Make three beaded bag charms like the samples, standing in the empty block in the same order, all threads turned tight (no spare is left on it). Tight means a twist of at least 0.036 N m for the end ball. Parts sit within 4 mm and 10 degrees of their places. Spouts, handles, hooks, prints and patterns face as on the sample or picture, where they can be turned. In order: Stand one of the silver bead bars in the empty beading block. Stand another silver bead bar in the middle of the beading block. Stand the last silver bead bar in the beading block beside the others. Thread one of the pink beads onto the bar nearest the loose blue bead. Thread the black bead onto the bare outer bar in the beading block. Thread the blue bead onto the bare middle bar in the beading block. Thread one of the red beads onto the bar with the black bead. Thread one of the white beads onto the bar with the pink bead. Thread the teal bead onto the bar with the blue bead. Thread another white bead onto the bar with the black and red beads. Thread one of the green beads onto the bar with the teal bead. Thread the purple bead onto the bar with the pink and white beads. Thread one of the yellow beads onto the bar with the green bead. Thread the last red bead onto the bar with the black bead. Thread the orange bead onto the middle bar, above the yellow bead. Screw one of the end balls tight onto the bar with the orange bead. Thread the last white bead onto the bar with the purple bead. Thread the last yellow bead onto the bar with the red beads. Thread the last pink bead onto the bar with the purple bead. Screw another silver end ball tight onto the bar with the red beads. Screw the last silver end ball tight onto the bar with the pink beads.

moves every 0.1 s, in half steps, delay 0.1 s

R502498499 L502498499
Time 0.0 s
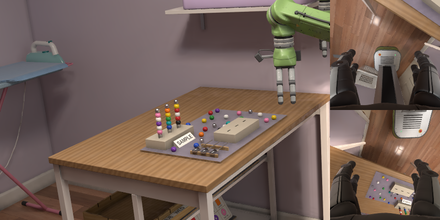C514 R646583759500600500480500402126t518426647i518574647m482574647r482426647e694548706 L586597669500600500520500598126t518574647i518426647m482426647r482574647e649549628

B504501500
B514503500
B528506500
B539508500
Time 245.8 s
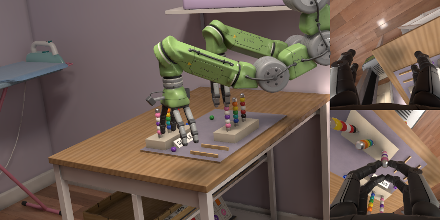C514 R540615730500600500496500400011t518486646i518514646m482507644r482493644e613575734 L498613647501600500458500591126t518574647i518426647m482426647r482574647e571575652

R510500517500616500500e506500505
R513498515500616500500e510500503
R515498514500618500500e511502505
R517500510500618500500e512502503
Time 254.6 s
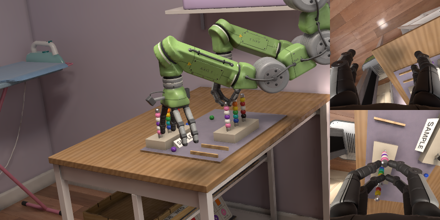C514 R546616734500600500409500541011t518486646i518513646m482507644r482493644e619577736 L498613647501600500458500591126t518574647i518426647m482426647r482574647e571576652

R504500499500520500500t500499500i500501500m500501500r500499500
Rt500499500i500501500m500502500r500498500
Rt500498500i500502500m500502500r500498500
Rt500497500i500502500m500503500r500497500
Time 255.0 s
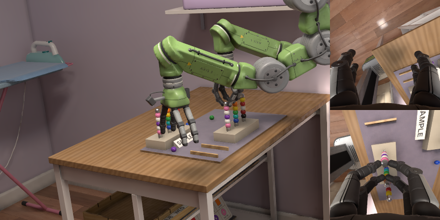C514 R547616734501600500426500567013t518485647i518515646m482508644r482492644e620578736 L498613647501600500458500591126t518574647i518426647m482426647r482574647e571576652

R503498500i500503500m500503500r500497500
Ri500501500m500504501r500496501
Ri500501501m500505502r500494502
Ri500501500m500506502r500494502
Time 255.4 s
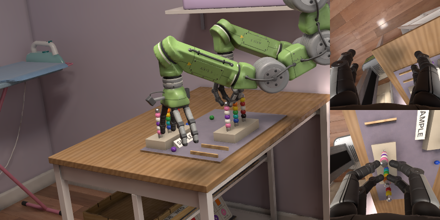C514 R547616734501600500426500567019t518482647i518517646m482511644r482489644e620578736 L498613647501600500458500591126t518574647i518426647m482426647r482574647e571576652

Ri500501500
Rm500504501r500497501
Rr500498501
R503498500500494500500
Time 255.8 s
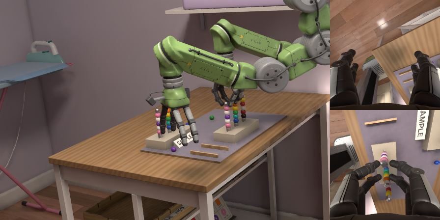C514 R547616734501600500426500567020t518482647i518518646m482517646r482483646e620578736 L498613647501600500458500591126t518574647i518426647m482426647r482574647e571576652

R498496501500466500500r500499500
R495494503500432500500r500499500
R491494504500404500500
R488494504500388500500
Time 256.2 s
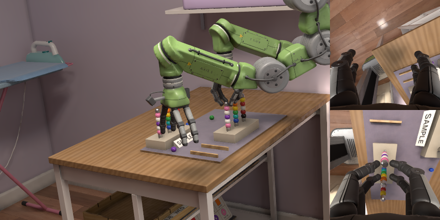C514 R546615734501600500412501547020t518482647i518518646m482518646r482482646e619576736 L498613647501600500458500591126t518574647i518426647m482426647r482574647e571576652

R484494502501382502500
R483496497501382502500
R487498492500382500500e490472497 Le498502501
R489498491500382500500
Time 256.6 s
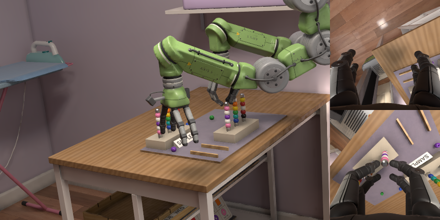C514 R543614734500600501406500466020t518482647i518518646m482518646r482482647e617572736 L498613647501600500458500591126t518574647i518426647m482426647r482574647e571576652

R491498487500382500500
R494498485500380500500
R498498484500380500500
R501498484500380500500
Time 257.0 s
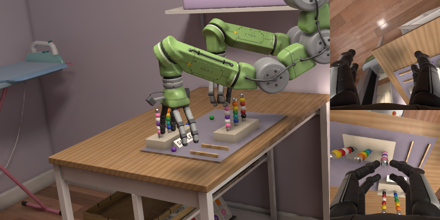C514 R540614731500600501464501407020t518482647i518518646m482518646r482482647e616567735 L498613647501600500458500591126t518574647i518426647m482426647r482574647e570576652

R506498484500382500500
R508498484500382500500
R512498486500382500500
R515498487500380500500e513498498
